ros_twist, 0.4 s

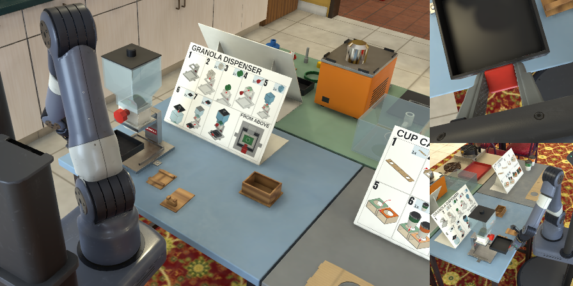R 291 242 110, 48 -6 -87, -12 -99 0, 35. Base. Camera -583 -626 991, 72 39 -57, 50 -86 4

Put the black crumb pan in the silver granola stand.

twist: {linear: {x: 0.025, y: 0.027, z: -0.072}, angular: {x: 0.00, y: -0.02, z: -0.02}}
gripper: {position: 0.026}
cmd_vel: {linear: {x: 0.000, y: 0.000}, angular: {z: 0.000}}
